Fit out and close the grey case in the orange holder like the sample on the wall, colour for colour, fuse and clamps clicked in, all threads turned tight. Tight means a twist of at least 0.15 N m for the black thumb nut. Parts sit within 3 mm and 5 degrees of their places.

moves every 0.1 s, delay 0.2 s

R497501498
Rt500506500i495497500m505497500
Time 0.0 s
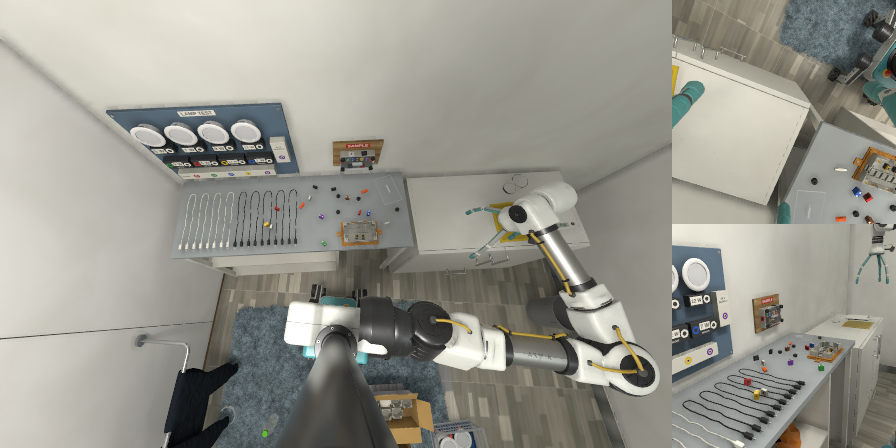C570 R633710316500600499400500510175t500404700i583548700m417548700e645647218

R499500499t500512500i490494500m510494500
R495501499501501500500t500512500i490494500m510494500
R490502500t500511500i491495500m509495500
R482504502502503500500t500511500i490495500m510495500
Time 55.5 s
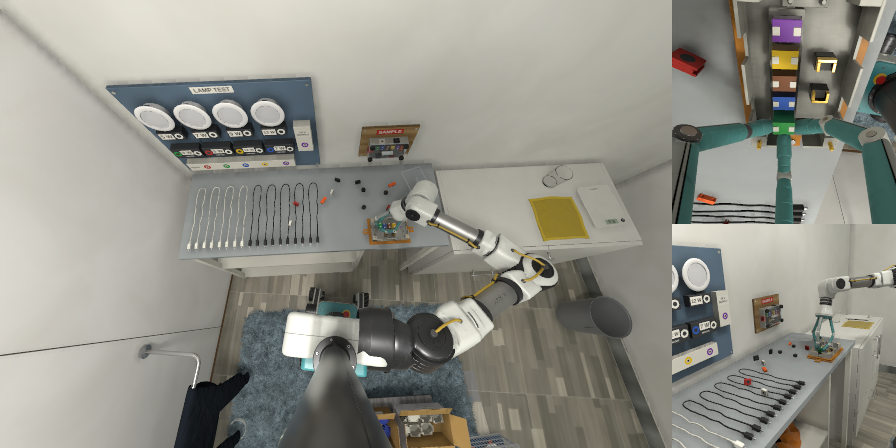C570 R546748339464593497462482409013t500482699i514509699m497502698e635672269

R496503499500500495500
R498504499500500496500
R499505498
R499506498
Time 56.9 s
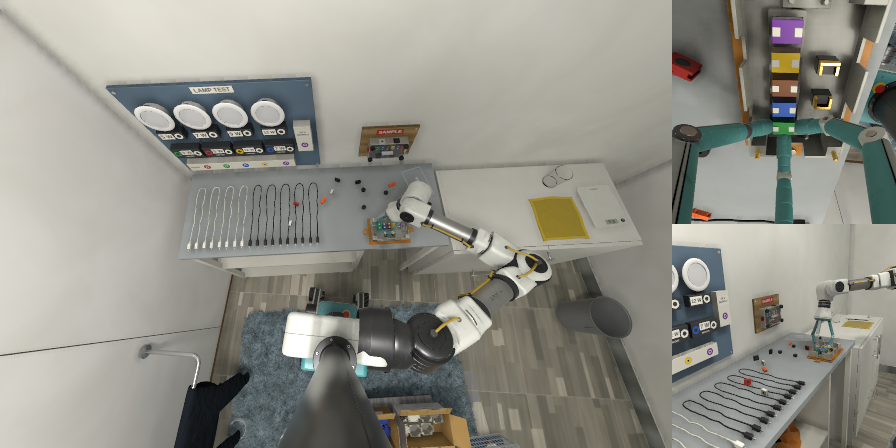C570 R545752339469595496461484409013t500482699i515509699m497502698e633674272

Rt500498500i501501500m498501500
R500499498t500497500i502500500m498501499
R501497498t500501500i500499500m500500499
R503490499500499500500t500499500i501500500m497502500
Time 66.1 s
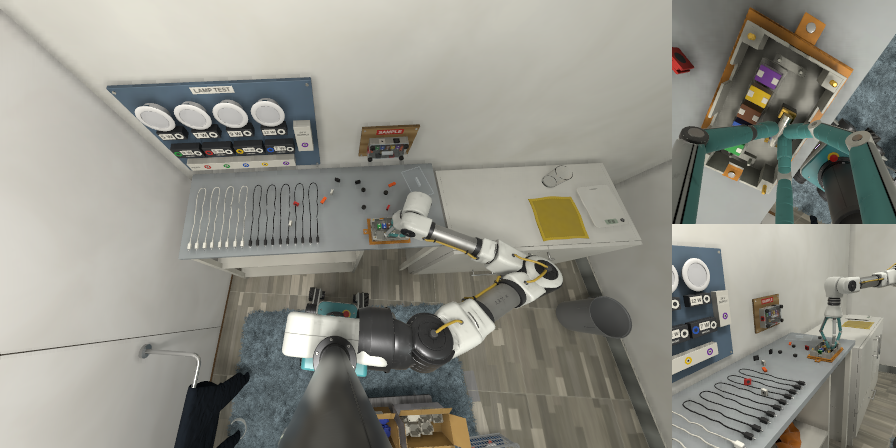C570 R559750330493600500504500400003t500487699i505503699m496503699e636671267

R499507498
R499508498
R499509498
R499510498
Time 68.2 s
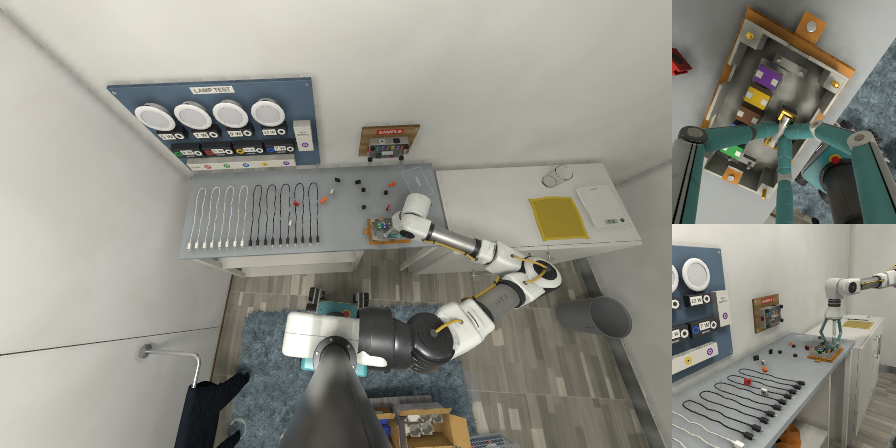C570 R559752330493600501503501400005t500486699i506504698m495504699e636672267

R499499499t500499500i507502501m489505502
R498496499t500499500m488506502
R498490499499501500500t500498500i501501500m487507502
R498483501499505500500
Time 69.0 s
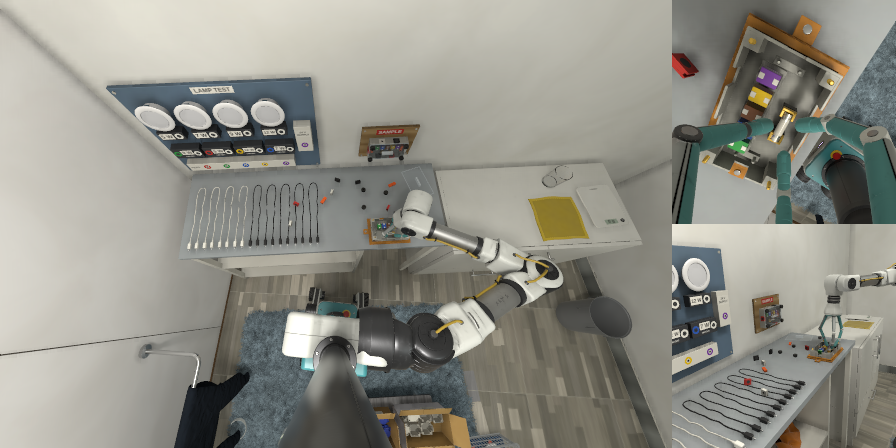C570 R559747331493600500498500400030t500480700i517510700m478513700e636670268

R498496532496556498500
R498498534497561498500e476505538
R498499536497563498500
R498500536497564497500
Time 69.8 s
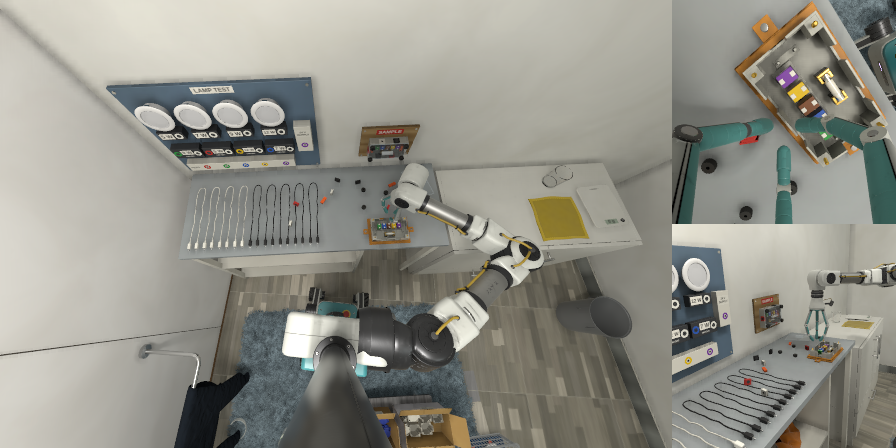C570 R559742351497600499406496466027t500480700i517510700m483510700e627671282

R498502522500542498500e476505526
R498504515500530499500
R499505508500517499500
R499506503501508500500
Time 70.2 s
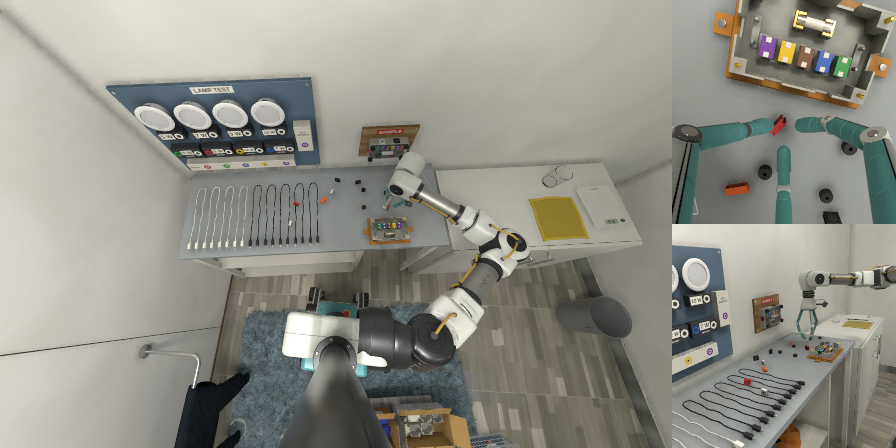C570 R558743362499600499404499527027t500480700i517510700m483510700e621673289

hold
R500503499
R500501499500501500500
hold
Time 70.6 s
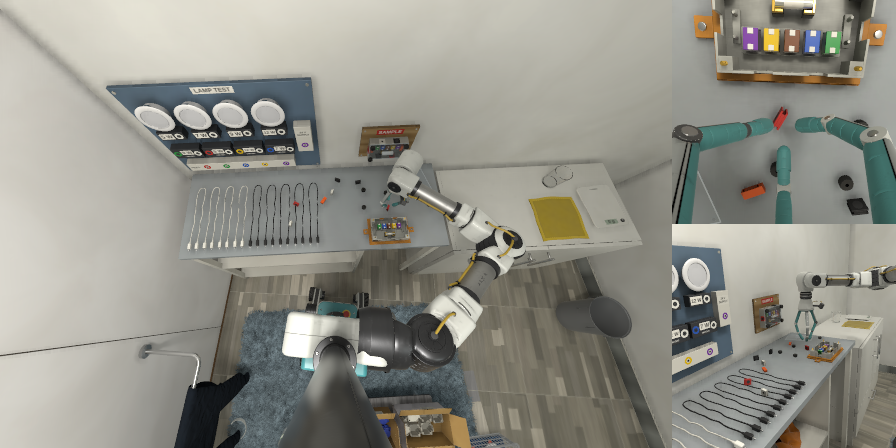C570 R558744364499600499409499541027t500480700i517510700m483510700e620673290

hold
hold
hold
R499505498500499499500
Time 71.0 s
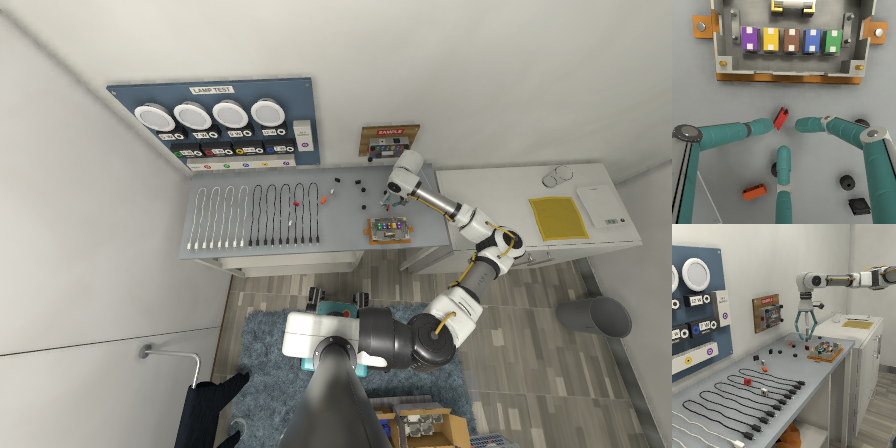C570 R559744364499600499409499542027t500480700i517510700m483510700e620674290

R499510498501498499500
R499518498
R499522498501498499500
R500523499
R499521499t500504500i497498500m503498500
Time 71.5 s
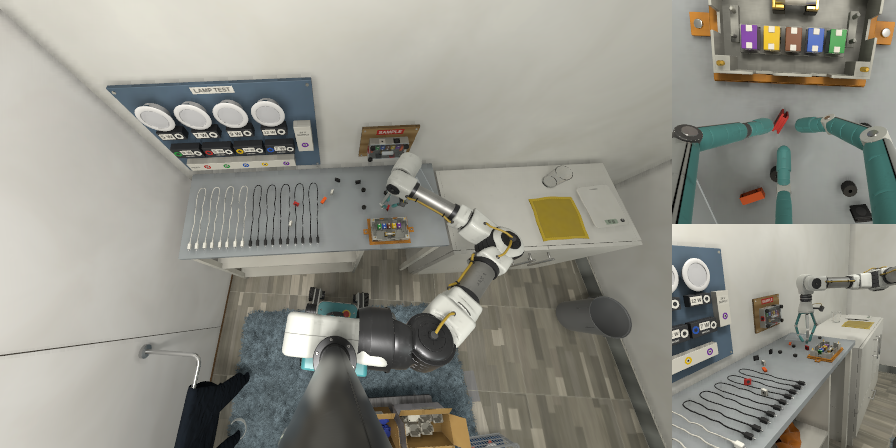C570 R559748364500600500409500541027t500480700i517510700m483510700e620675290

R499516499t500506500i495497500m505497500
R499511498t500506500i495497500m505497500
Rt500506500i495497500m505497500
Rt500502500i495497500m505497500
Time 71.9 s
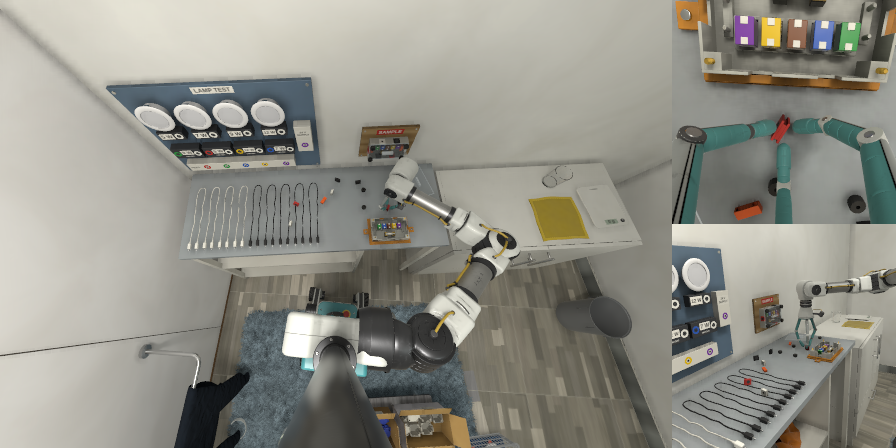C570 R559754364500600500408500540018t500485700i514508700m486508700e619678289

Rt500500499i495496499m501499499
Rt500500499i494496499
Ri494496499
R500501499t500501500
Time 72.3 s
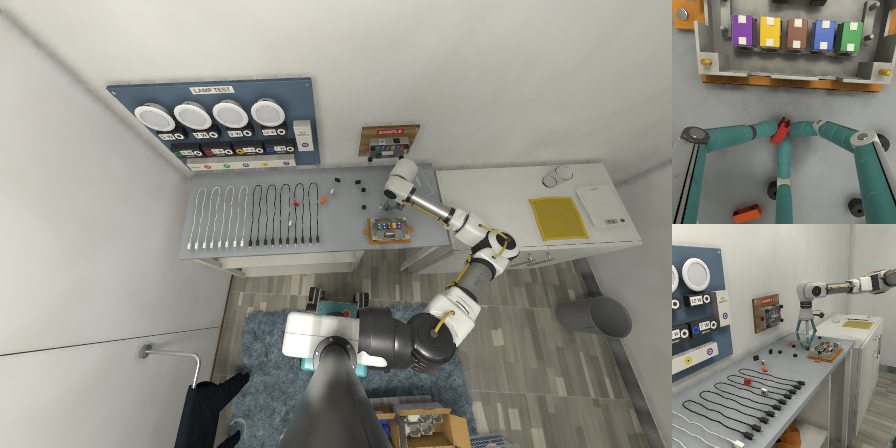C570 R559755364500600500408500540012t500486700i509506700m490506700e619678289

Ri495496499
Rt500505498i495495497m505497498
Rt500509497i490493495m510494496
Rt500511496i489492494m512494496
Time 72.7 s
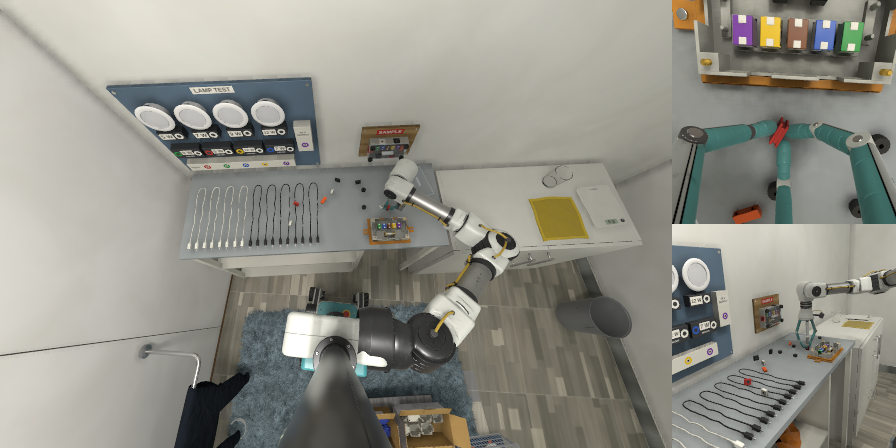C570 R559755364500600500408500540010t500485700i505505700m489506699e619678289

Ri490491495m508495497
R499498498
R499494498
R499487497500501500500i491491495
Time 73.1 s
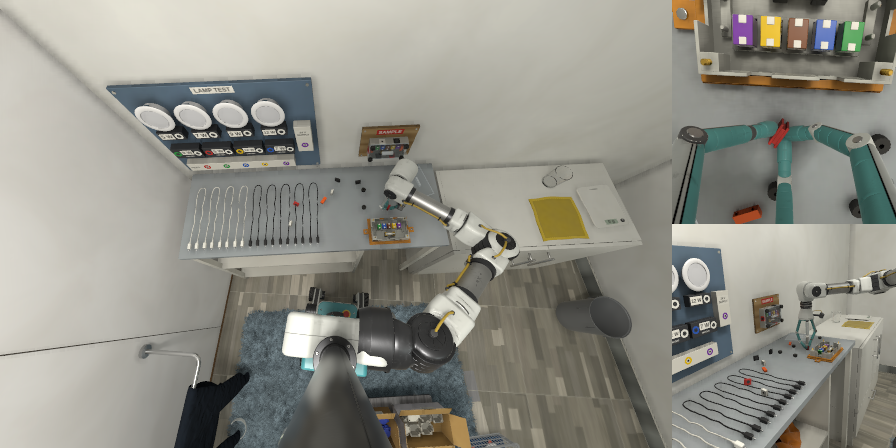C570 R559755364500600500408500540005t500486699i503505699m493504698e619678289

R501480492500505500500
R502475484500511500500
R505474472500522500500
R508476459499533500500i492490495m506494497e512493488
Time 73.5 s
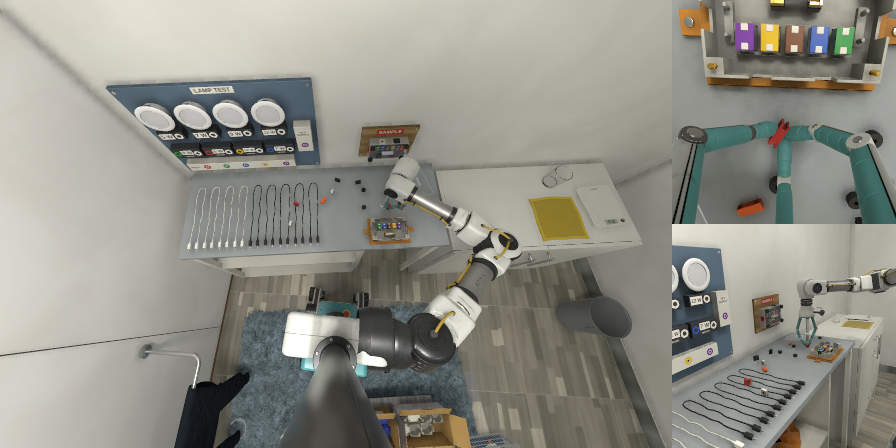C570 R559751363500600500409500542005t500486699i503505699m493504698e620677289

R511482447499544500500e517493480
R513489438499552500500
R513494436499553500500
R512499438498551500500
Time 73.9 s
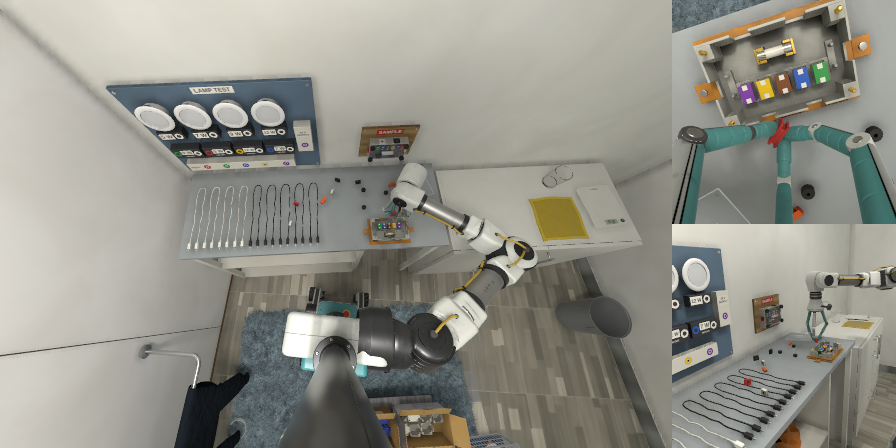C570 R562743350500600500432500573005t500486699i503504699m493504698e627674282

R510502449498542500500
R507504462499532500500i493489496
R504506476499520500500
R502506487499511500500
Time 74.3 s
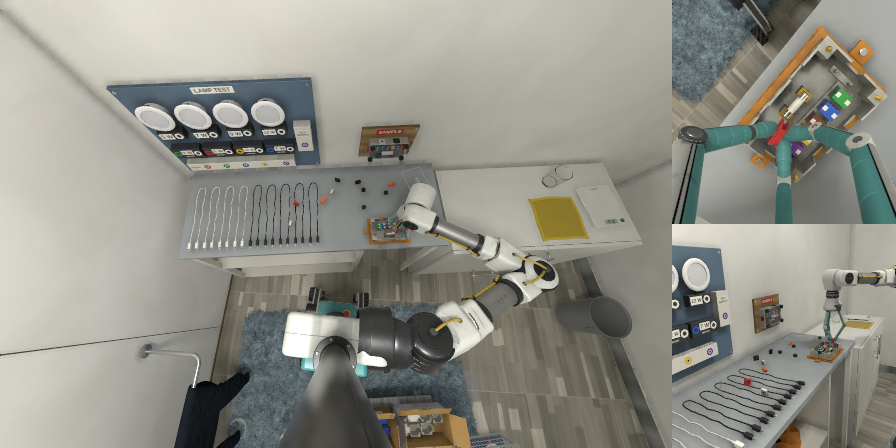C570 R565743331500600499480501598005t500486699i503504699m493504698e635673268

R500505494
hold
hold
hold
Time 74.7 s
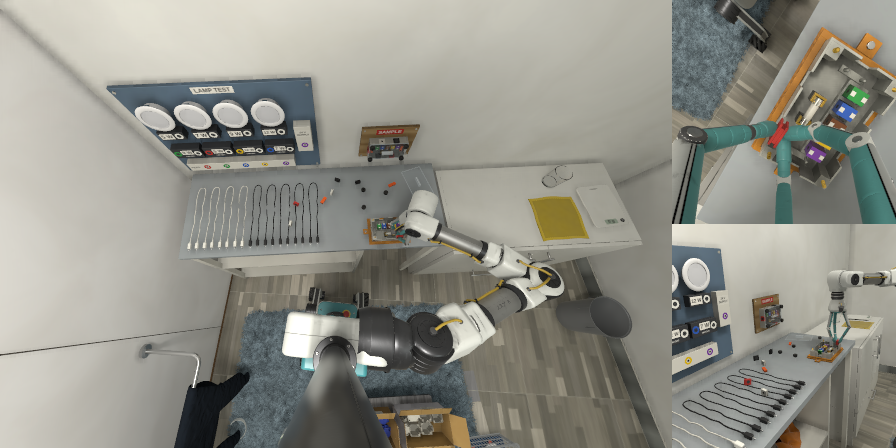C570 R566744327500600498493502600005t500486699i503504699m493504698e637673263

hold
R499501499500499500500
R499501499499498500500
R498502499498497500500i493489496m505495498
R498503499497497500500
R498504499
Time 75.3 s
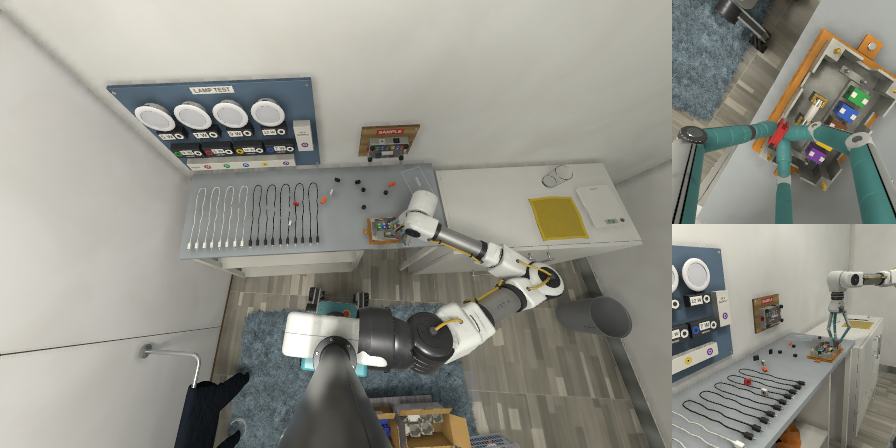C570 R566744327499600498492502600005t500486699i503504699m493504698e637673264

R499506499
R499507499500499500500
R499508499
R499508499
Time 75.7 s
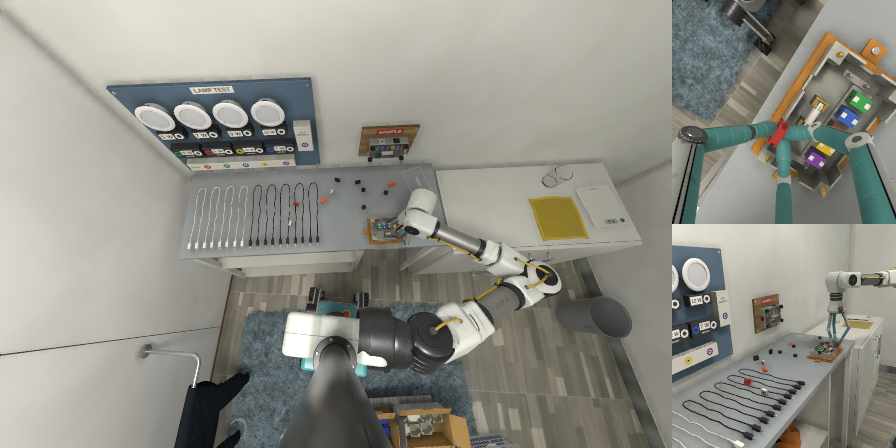C570 R566745327499600495490505599005t500486699i503504699m493504698e636673265

R499508499
R499508499
R499508499
R499508499
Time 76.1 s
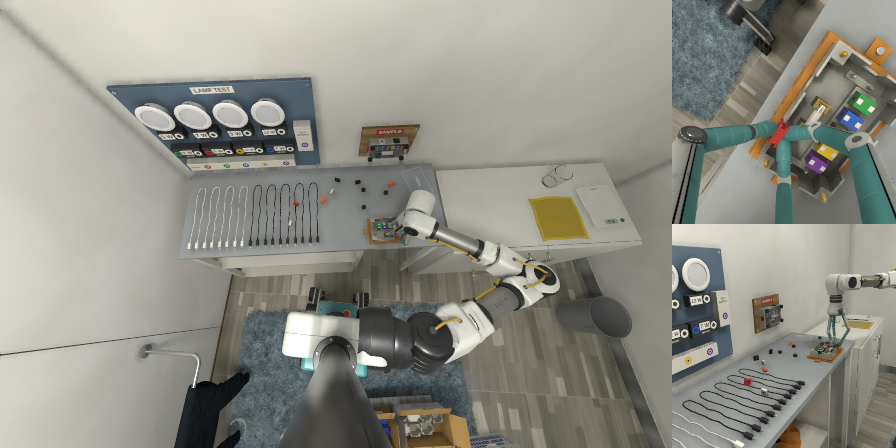C570 R566748327499600495489505599005t500486699i503504699m493504698e636674265

R499507498
R499506498
hold
Ri494488495m504495498
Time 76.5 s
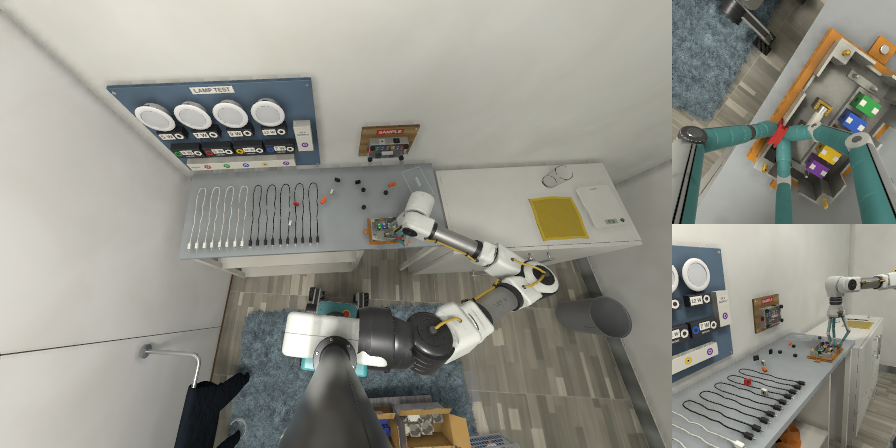C570 R566750327499600495489505599005t500486699i503504699m493504698e636675265

hold
R499501499
hold
Ri493490496
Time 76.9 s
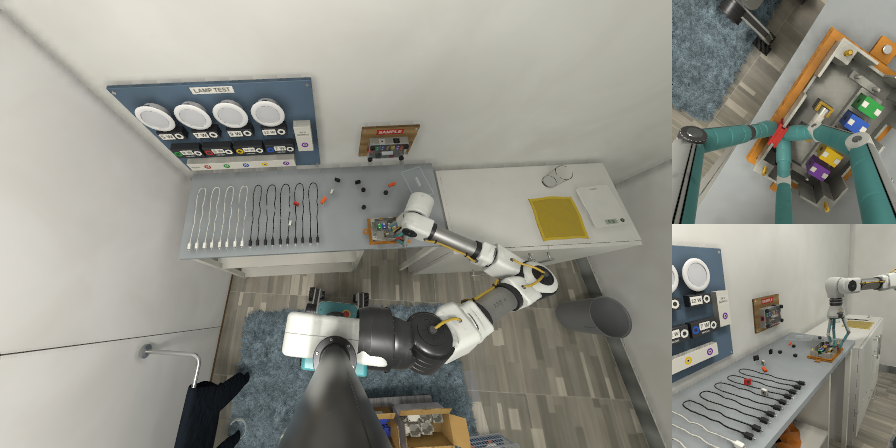C570 R566751327499600495489505599005t500486699i503504699m493504698e636676264

Rt500505498i497495498m502498499
R499502499t500499500i501500500m500501500
Rm499501500
Rt500499500i502501500m498501500
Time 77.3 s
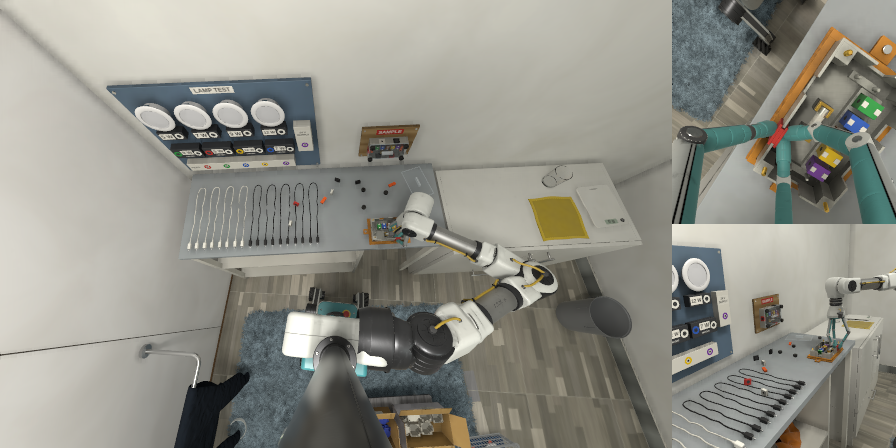C570 R566751327499600495489505599006t500485699i503504699m493504698e636676265

R499500498t500498500m498501500
R499497498t500497500i503501500m497501500
R498492499500499500500t500497500i503501500
R497485501500498500500t500501500i502500500m499500500
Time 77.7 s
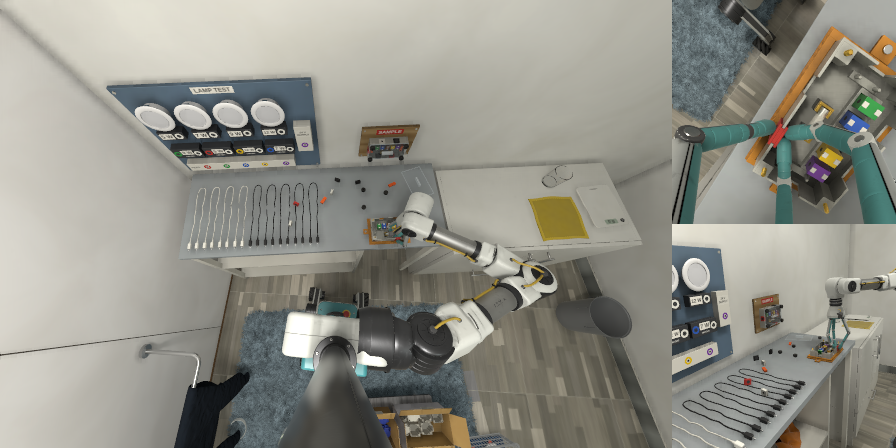C570 R566751327499600495489505599010t500483699i505505699m491505698e636676265

R489481507500495500500t500499500i507503500m496502501
R480478515500491500500t500501500i508504500m495503501
R466481526501485500500t500499500i508503500m495503501e471503552
R453487535501479500500m497502501
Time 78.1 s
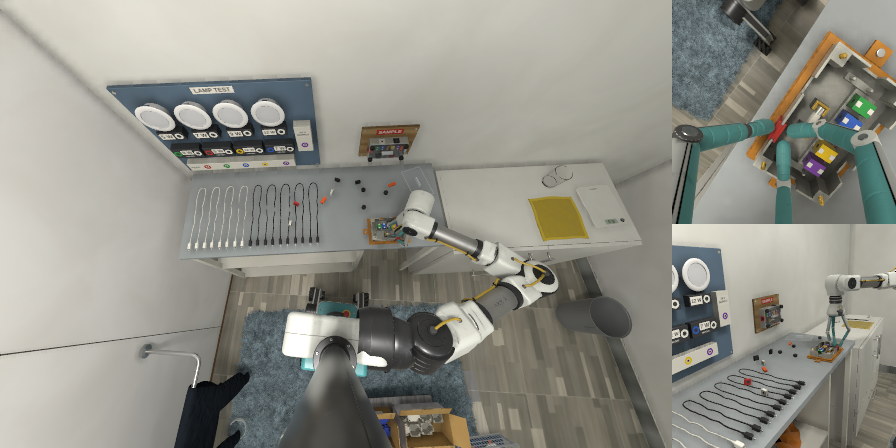C570 R565748327499600495487505599015t500482699i509506699m489506698e635675266

R443493543501475501500
R435497548502471501500
R432499551502470501500
R431500552502469501500i500500501
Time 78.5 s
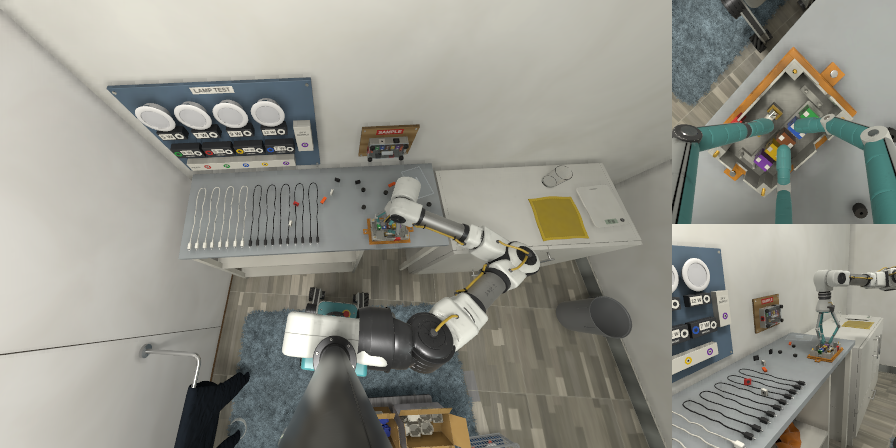C570 R552742338500600496467504594025t500481699i516509699m484509699e626676282

R430500552502469500500e425499561
R431500552503468500500
R431500552503468500500
R432500551503469501500
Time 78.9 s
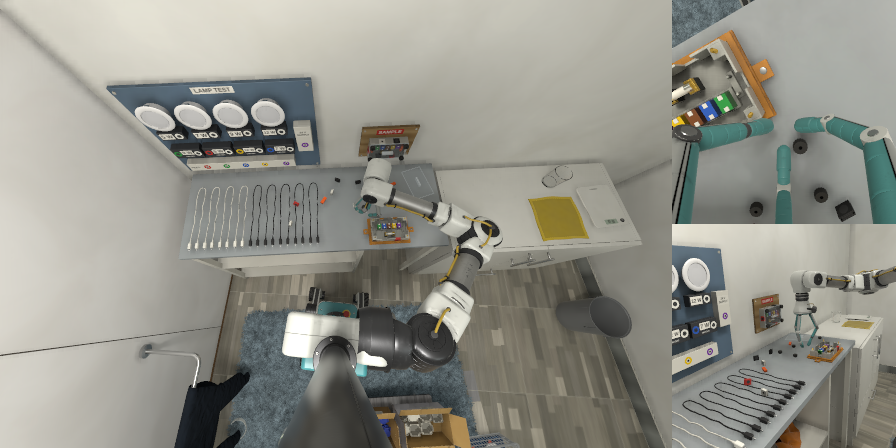C570 R530742355500600496437503577025t500481699i517510700m484509700e606678301

R436500548502471501500
R442500543502473501500
R453501534502478500500
R466504524502484500500
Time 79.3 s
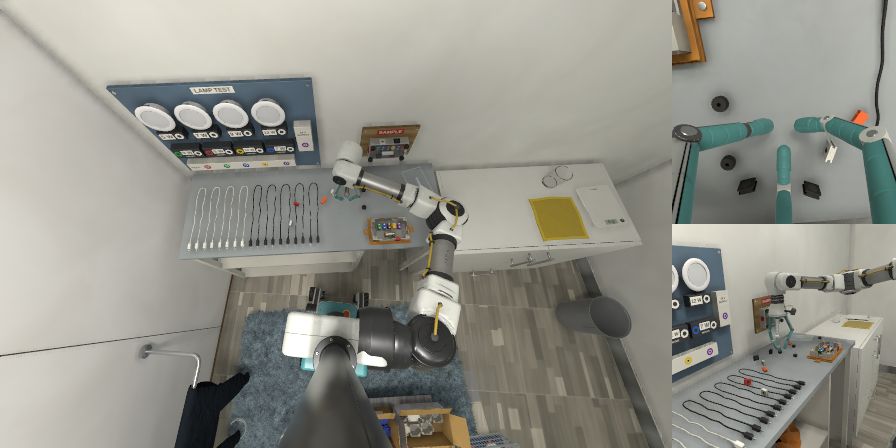C570 R508742372500600498413501550025t500481699i517509700m484509700e583675315

R479505514502490500500
R490505507
R497504502501498501500
hold
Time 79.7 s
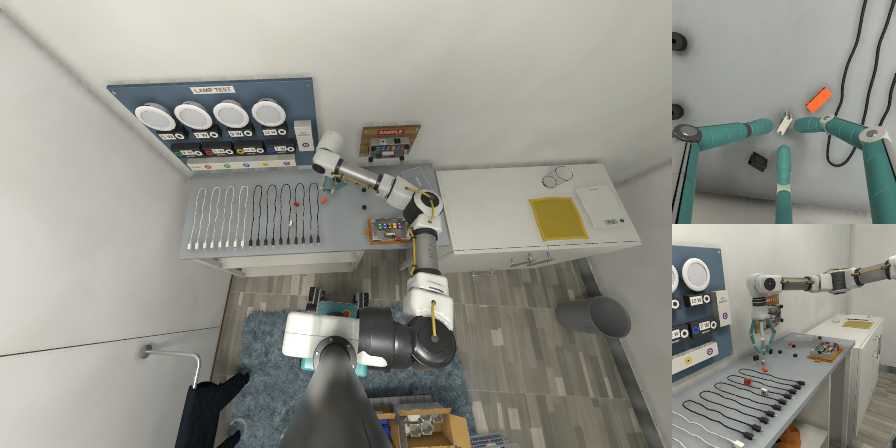C570 R495743382501600499405501531025t500481699i517509700m484509700e567673320

hold
hold
R500501497
R500505498
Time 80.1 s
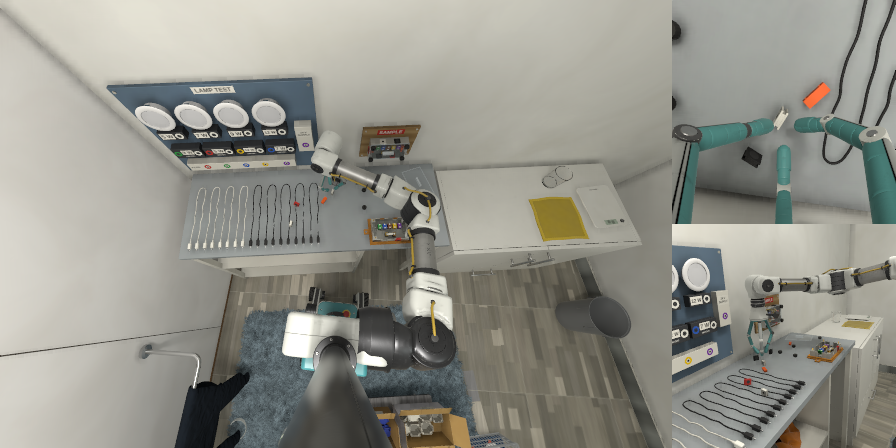C570 R494744384500600500404500529025t500481699i517509700m484509700e566673320

R500511498
R501518498
R501523498500501500500e481508501
R501524498
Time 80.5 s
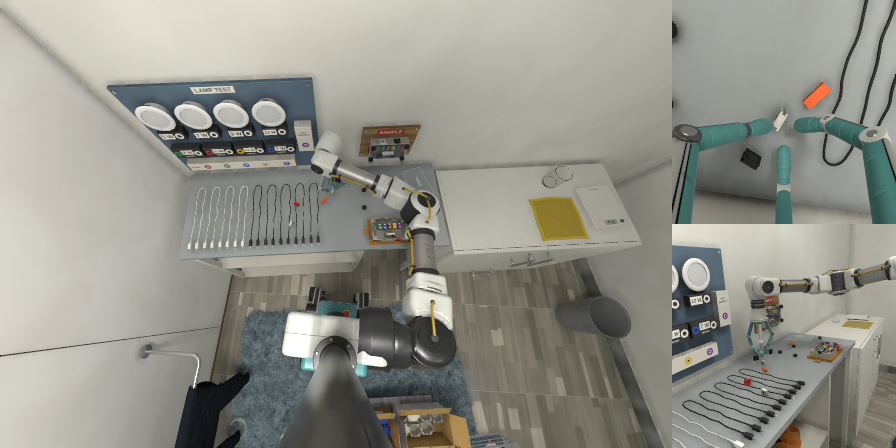C570 R494746384500600500404500529025t500481699i517509700m484509700e566674320

R501521498t500502500i497498500m503499500
R501516498t500504500i495497500m505498500
R501511498t500504500i495497500m505497500
Rt500504500i495497500m504497500
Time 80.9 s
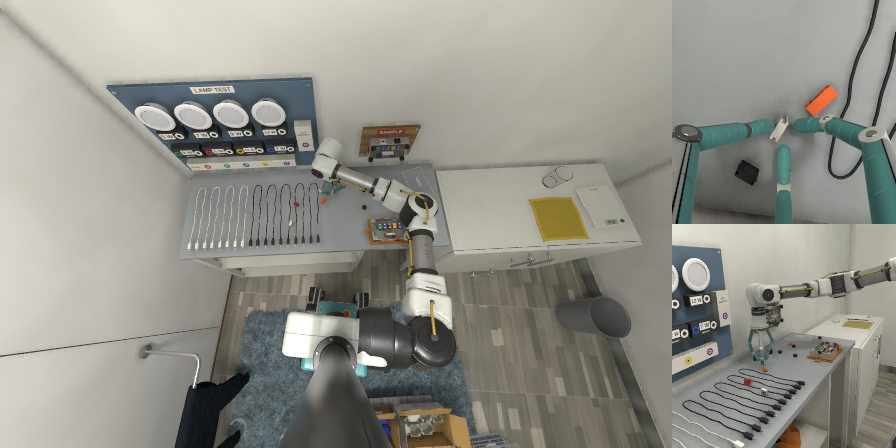C570 R494753384500600500405500530022t500482699i515509700m485509700e565677319

Rt500504500i495497500m504497500
Rt500499500i495497500m504497500
R501501497t500499500i499499499m505497500
Ri500500499m505497500
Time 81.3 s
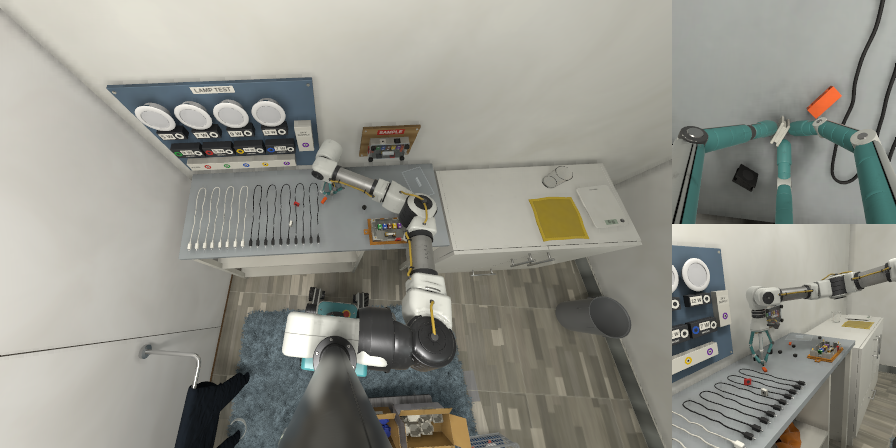C570 R494755384500600500405500530012t500486700i510506700m490506700e565678319

Rm505497500
Rt500504499i494497499m504497498
Rt500509497i489493496m508494495
Rt500512496i487492495m510492494
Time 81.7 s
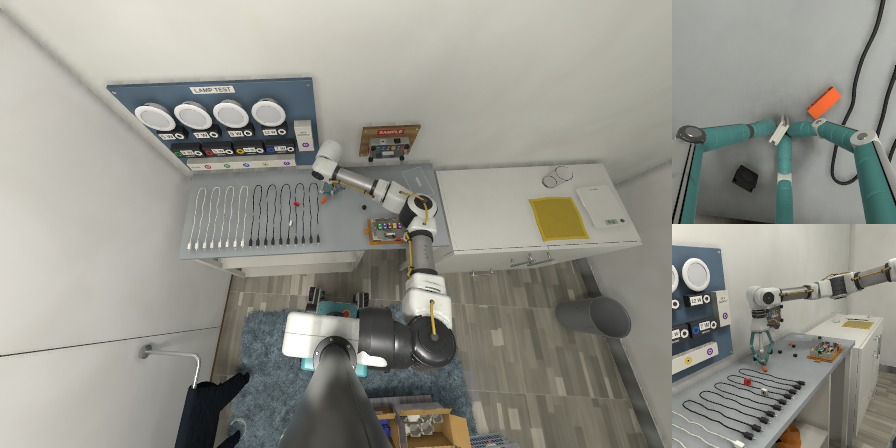C570 R494755384500600500405500530010t500484700i509505699m495504701e565678319

Rt500510496m511493494
R500499498t500510497i489493495m511493495
R500498498
R500493497
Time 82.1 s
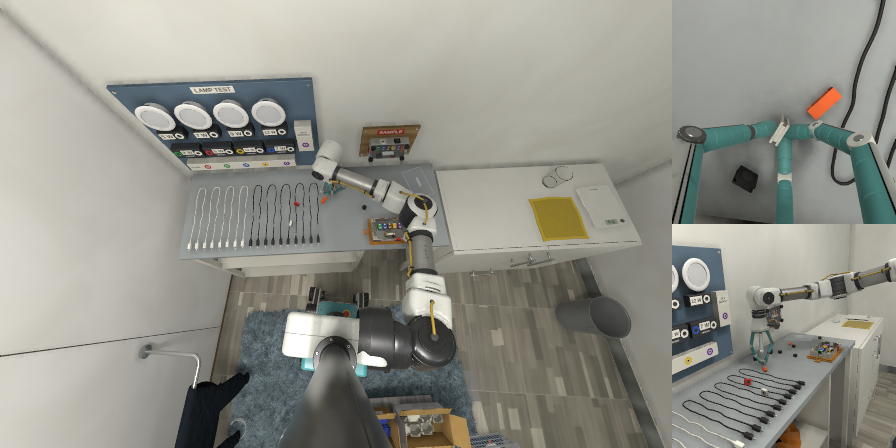C570 R494755384500600500405500530005t500486699i505504699m496504699e565678319

R502485496500501500500
R509478493500505500500
R520472487500512500500
R534473479500520500500
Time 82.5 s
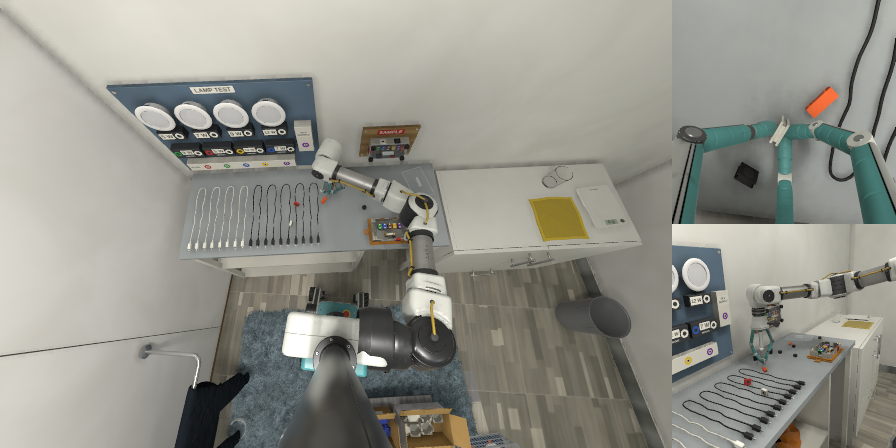C570 R494752383500600500405500530005t500486699i504504699m496504699e566677319

R550477470499530500500
R563485461499537500500e554503482
R572492456499543500500e561506474
R576496453499546499500e563507468
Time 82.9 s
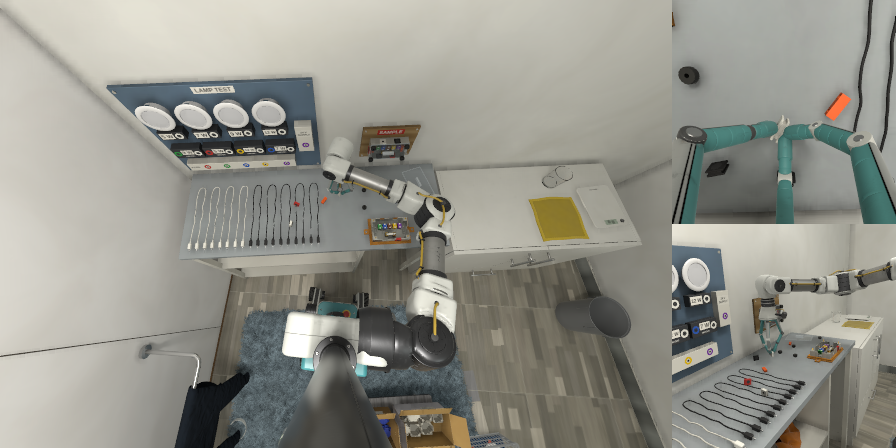C570 R506744377500600500415500553004t500486699i504504698m496504699e577676317

R577499452498547499500e561508462
R574500454498545499500e556506460
R569501458498542499500
R558502464499536499500
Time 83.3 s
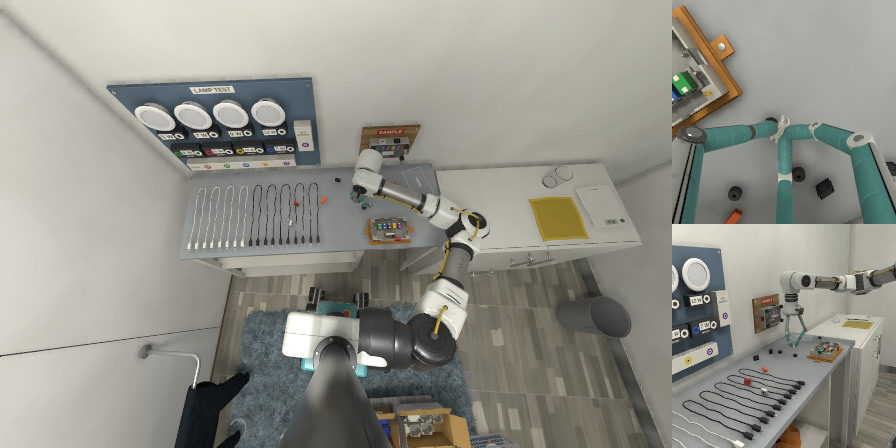C570 R530742362500600500452500588004t500486699i504504698m496504699e601677305

R544504473499527499500
R528505482499518500500
R514506490
R505505495
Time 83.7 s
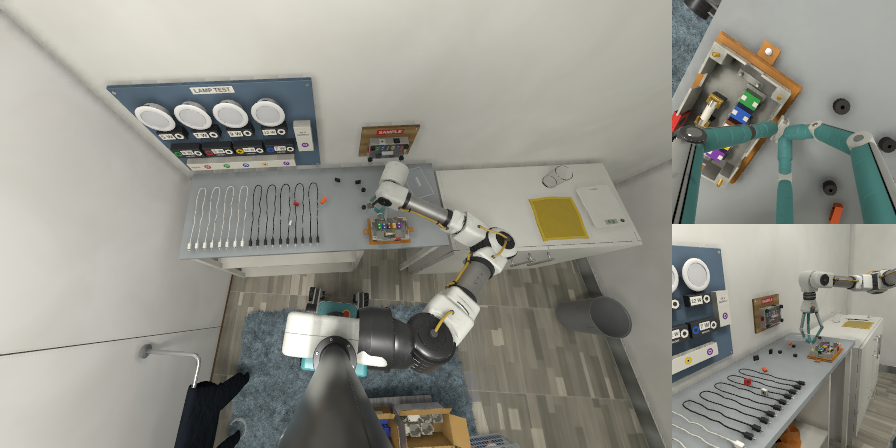C570 R548743352500600499489501599004t500486699i504504698m496504699e618678291

R501504498499501499500
hold
hold
hold
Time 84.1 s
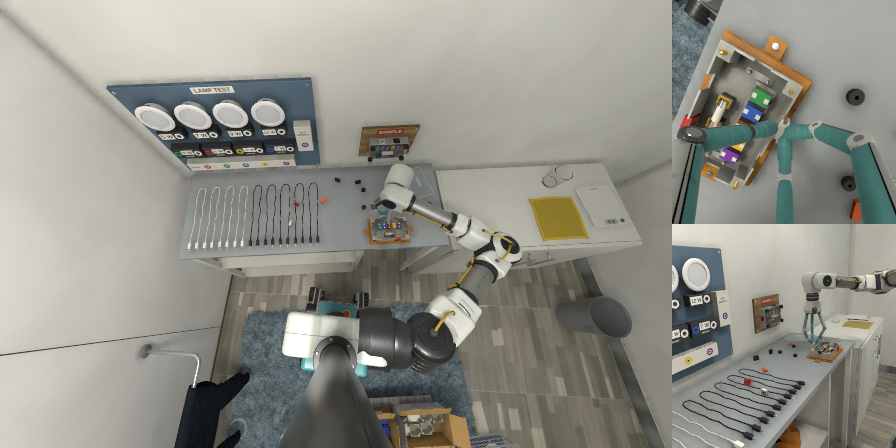C570 R551744350500600498495502600004t500486699i504504698m496504699e621679287

R499501498
R500502498500500501500
R500504498500500502500
R500506498500500503500
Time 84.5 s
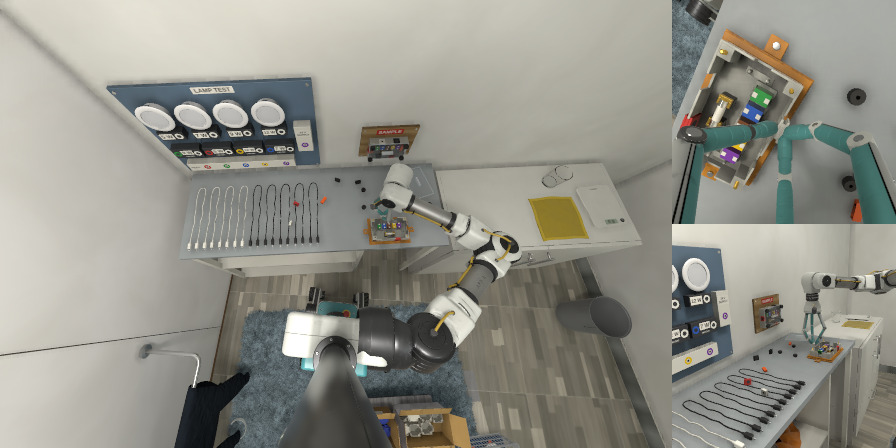C570 R551744350501600497495503600004t500486699i504504698m496504699e621679288

R500508498
R500509498499500502500
R500500499500500500500
R501497499
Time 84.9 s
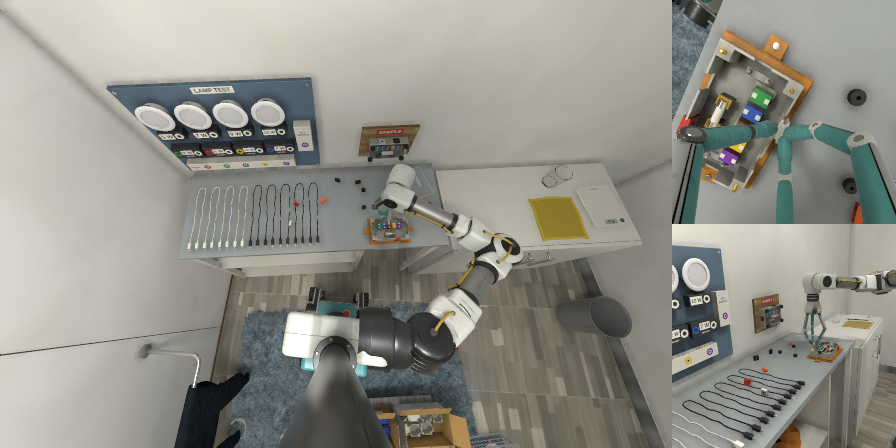C570 R551746350498600497494503600004t500486699i504504698m496504699e622679287

hold
hold
hold
hold
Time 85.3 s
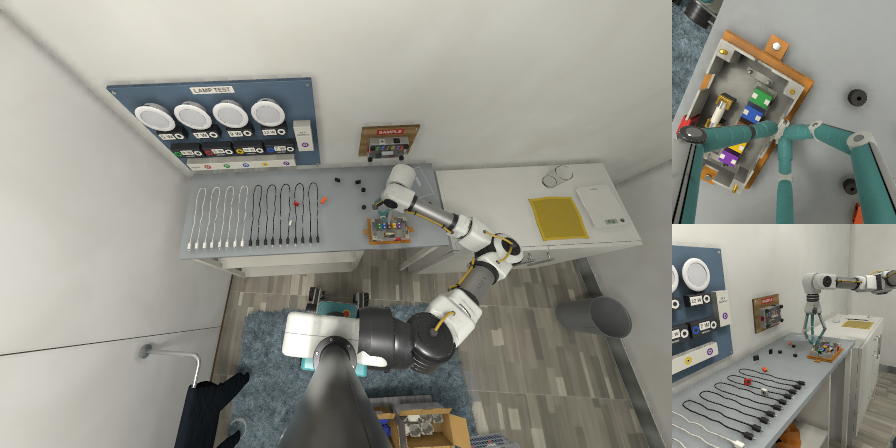C570 R551745350498600497494503600004t500486699i504504698m496504699e622679286

R499499499500500501500
R499498499
R499499499500501502500
R499501499
hold
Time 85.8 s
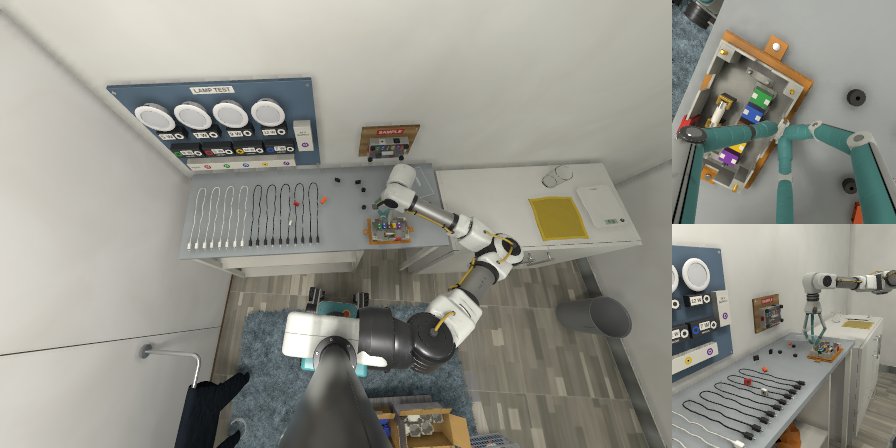C570 R551745350497600497494503600004t500486699i504504698m496504699e622679286

hold
hold
R500501499499501500500
R499501499497504500500
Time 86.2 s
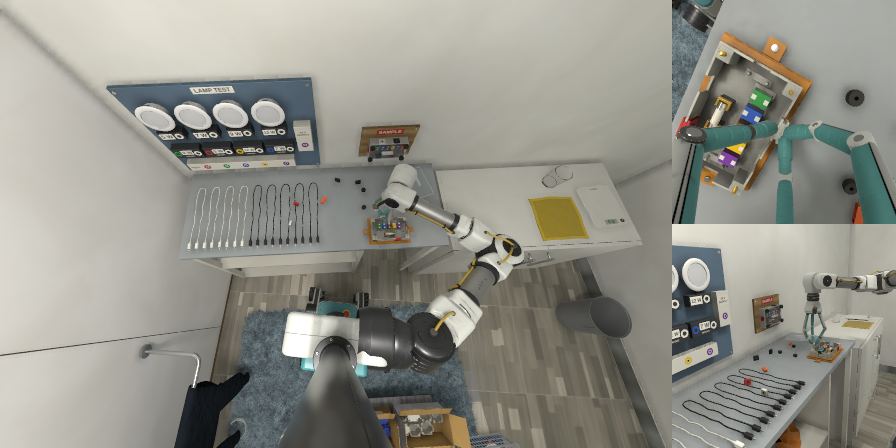C570 R551745350496600497495503600004t500486699i504504698m496504699e622679286

R499502499495507499500
R498502499493510498500
R498503499493510498500
R498505499495508498500
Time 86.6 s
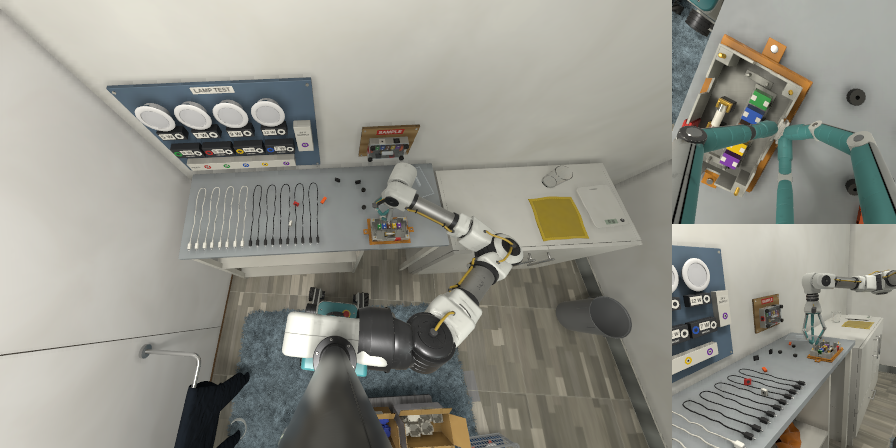C570 R551745350496600494499505600004t500486699i504504698m496504699e621679287

R499507499
R500508498t500506498i490495496m510494496
R500510498
R500500498
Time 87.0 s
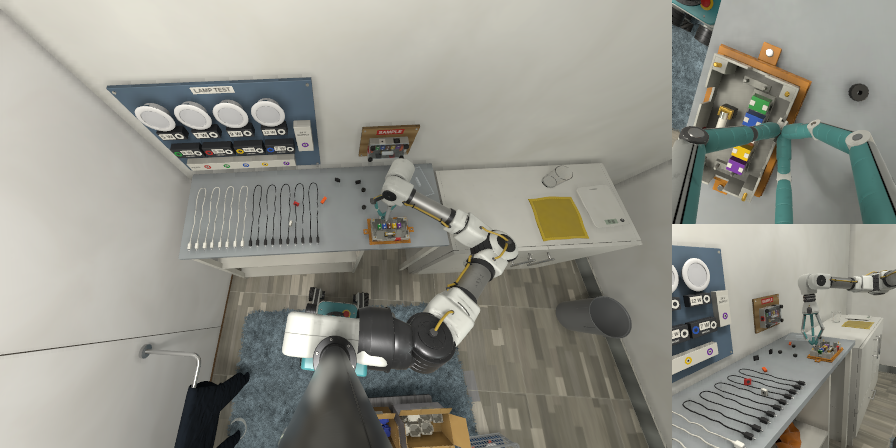C570 R550746350497599489508512599001t500489698i504502698m496502698e619680289

hold
hold
hold
hold
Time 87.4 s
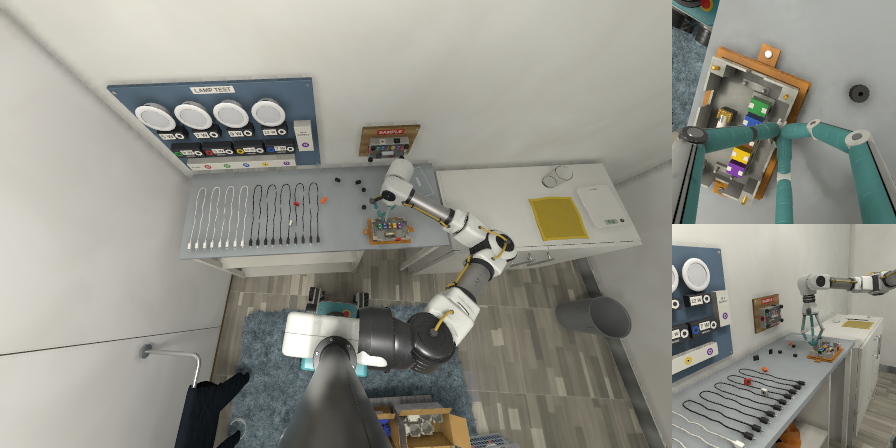C570 R550746350497599488509512599001t500488698i505501698m496503699e619680289

hold
R501498499t500503499i493498498m506496497
R501495500
R502489506501500500500
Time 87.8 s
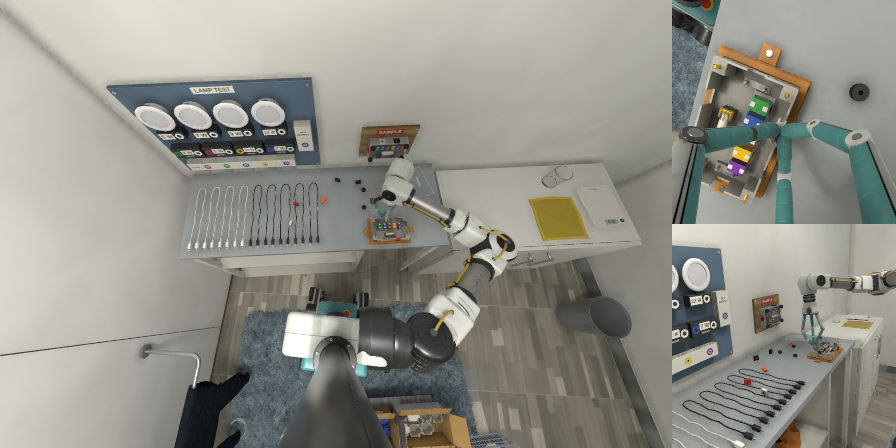C570 R551746350497599488509512599001t500488698i505501698m496503699e619680289

R504485514503500500500
R507487526506500499500t500503499
R509494535508500498500
R509505535508500498500t500504499m508496497
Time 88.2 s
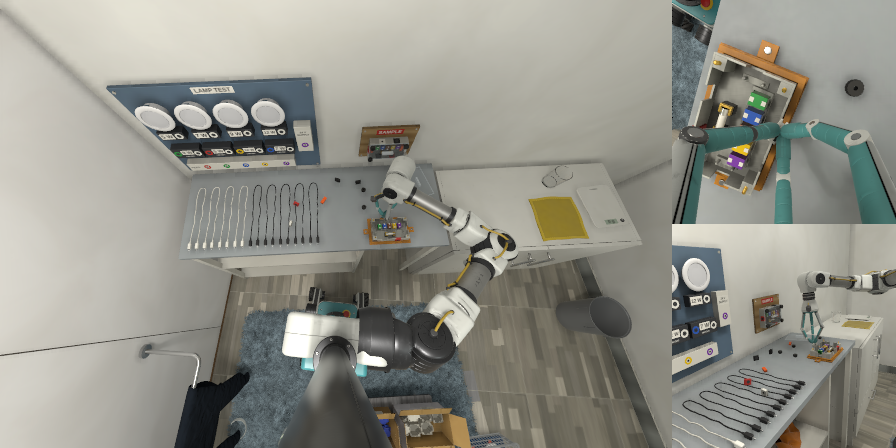C570 R551743352497599489509511599001t500489698i504500698m496502699e619679290

R507515528507500498500i493498497
R505523516i492498497
R502527506
R500526501t500504499m509495496
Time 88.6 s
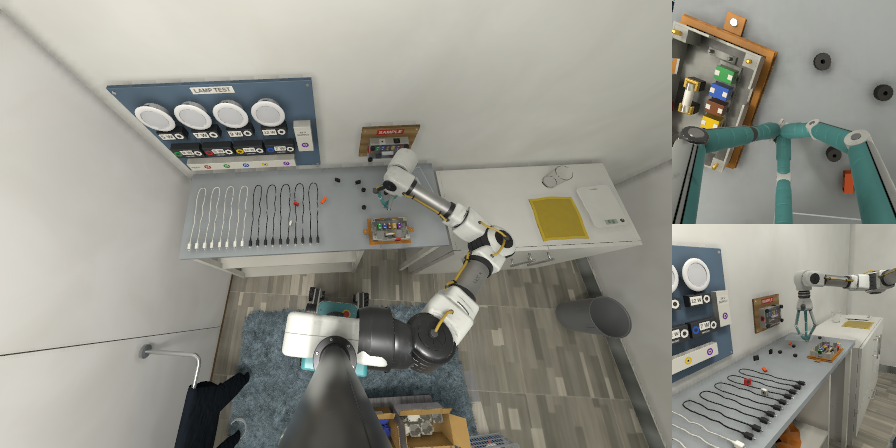C570 R554743363499600497509503600001t500489698i504500698m496502699e617678292

R500523499
R500516499501500500500i492497497
R500509498t500505499i491497497
R500507497t500503499i493499498m507496497
